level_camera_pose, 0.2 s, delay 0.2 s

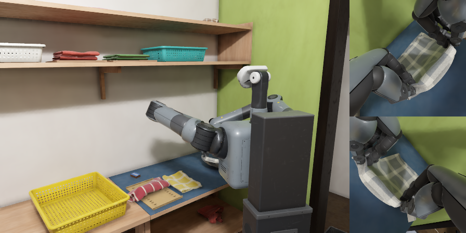R 268 552 1402, -2 100 0, 52 1 85, 0, tips 16 36 124, 24 50 125, 6 50 124, -13 47 121. L 184 554 1492, -1 100 -1, -88 -1 -47, 0, tips 17 -36 124, 24 -51 125, 6 -50 125, -13 -48 121. Base. Camera 663, 0 20 98, 100 2 0
R567638601498600500552501585000t500500500i500500500m500500500r500500500 L546639623499600499412499453000t500500500i500500500m500500500r500500500 B500500500

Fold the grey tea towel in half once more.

R567624601496600498554504584000t504523492i499487495m500495497 L547625624497600497411496455000t502480493i499513494m500507496
